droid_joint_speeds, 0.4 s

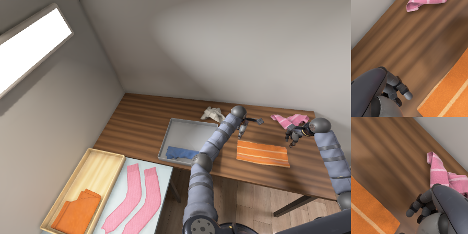R joints 45 16 -25 76 32 -93 13, 621 -176 66, -31 4 -95, 94 17 -30, 17, tips 15 25 124, 15 69 126, 7 44 75, -10 40 66, -22 39 60. L joints 58 9 -44 59 44 -85 13, 638 70 63, -37 2 -93, -87 34 36, 19, tips 15 -23 124, 15 -71 125, 7 -44 74, -10 -40 66, -22 -39 60. Torso joints 671. Base. Camera 54 213 972, 58 24 -78, 21 -97 -14

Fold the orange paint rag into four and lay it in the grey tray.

[-0.24, 0.19, 0.16, 0.47, 0.01, 0.20, 0.01, 0.83, 0.000, 0.000, 0.000, 0.000, 0.000, 0.000, 0.000, 0.000, 0.000, 0.000, 0.000, 0.000, 0.000, 0.000, 0.000, -0.05, 0.07, 0.02, 0.23, 0.18, 0.05, -0.47, 0.75, 0.000, 0.007, 0.000, 0.002, -0.003, 0.000, 0.000, 0.000, 0.000, 0.000, 0.000, 0.000, 0.000, 0.000, 0.000, 0.000, 0.000, 0.000, 0.000]
